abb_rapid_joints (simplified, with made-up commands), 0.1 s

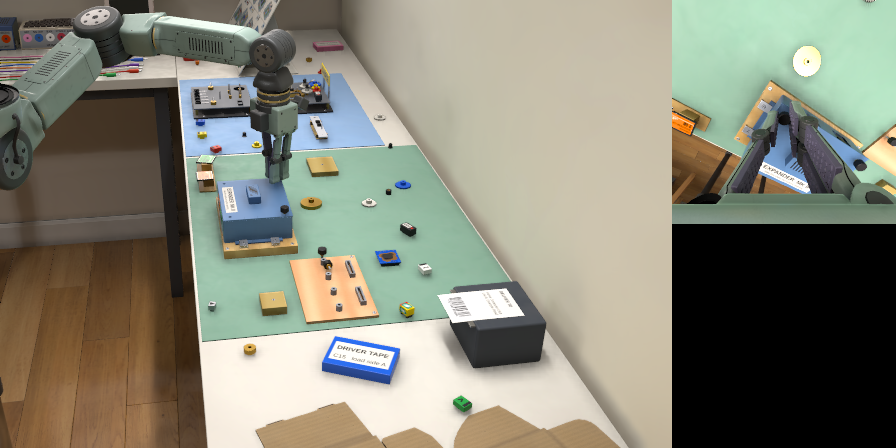R joints -62 109 88 96 71 90 -68, 732 111 869, 0 1 -100, 56 -83 -1, 13. Torso joints 568. Base. Camera 542 -1400 1578, 18 86 -48, 98 -19 2
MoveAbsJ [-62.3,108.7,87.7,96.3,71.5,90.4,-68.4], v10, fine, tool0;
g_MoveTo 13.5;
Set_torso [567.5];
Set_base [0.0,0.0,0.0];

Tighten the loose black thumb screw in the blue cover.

MoveAbsJ [-62.3,106.4,85.6,96.4,73.6,92.4,-41.7], v100, fine, tool0;
g_MoveTo 8.4;
Set_base [0.0,-0.1,0.0];
